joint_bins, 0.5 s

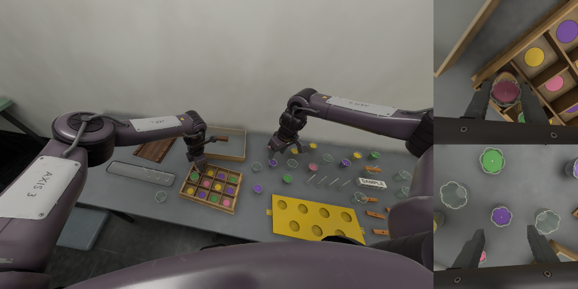R joints 88 58 -106 89 -72 -1 103, 492 -344 973, 0 -1 -100, -31 95 0, 58. L joints 85 2 -118 62 -62 8 -98, 528 13 905, 0 0 -100, -95 -31 0, 40. Torso joints 856. Base. Head -9 52. Camera 131 -14 1561, 61 -9 -79, -15 -99 0

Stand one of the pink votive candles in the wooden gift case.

128 128 128 128 128 128 128 134 128 129 128 128 129 128 127 134 128 128 128 128 128 128
